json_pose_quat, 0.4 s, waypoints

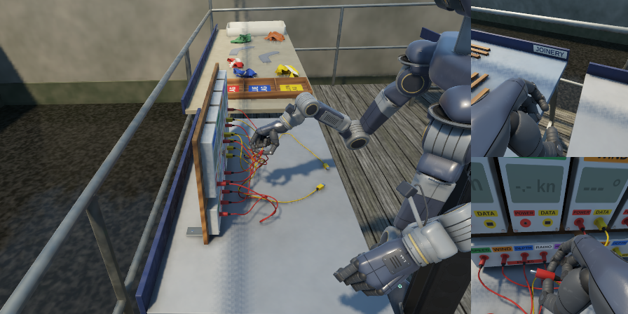R 561 -22 195, 14 52 -84, 98 -22 3, 2, tips 17 34 107, 19 57 108, 6 45 62, -10 42 56, -22 42 51. L 297 462 242, 49 -37 -79, -64 -77 -3, 15, tips 17 -26 106, 17 -68 108, 7 -44 74, -10 -40 66, -22 -39 60. Base. Camera 390 963 809, 22 -82 -53, -97 -24 -3
{"right": {"position": [0.561, -0.022, 0.195], "rotation": [0.163, -0.745, -0.604, -0.229], "gripper": 0.002, "thumb": [0.017, 0.034, 0.107], "index": [0.019, 0.057, 0.108], "middle": [0.006, 0.045, 0.062], "ring": [-0.010, 0.042, 0.056], "little": [-0.022, 0.042, 0.051]}, "left": {"position": [0.297, 0.462, 0.242], "rotation": [0.096, 0.888, -0.325, 0.311], "gripper": 0.015, "thumb": [0.017, -0.026, 0.106], "index": [0.017, -0.068, 0.108], "middle": [0.007, -0.044, 0.074], "ring": [-0.010, -0.040, 0.066], "little": [-0.022, -0.039, 0.060]}, "base": [0.000, 0.000, 0.000]}

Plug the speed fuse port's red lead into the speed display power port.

{"right": {"position": [0.563, 0.004, 0.200], "rotation": [0.126, -0.830, -0.482, -0.250], "gripper": 0.000, "thumb": [0.017, 0.042, 0.103], "index": [0.020, 0.048, 0.103], "ring": [-0.011, 0.043, 0.056], "little": [-0.021, 0.042, 0.051]}, "left": {"little": [-0.021, -0.039, 0.060]}}
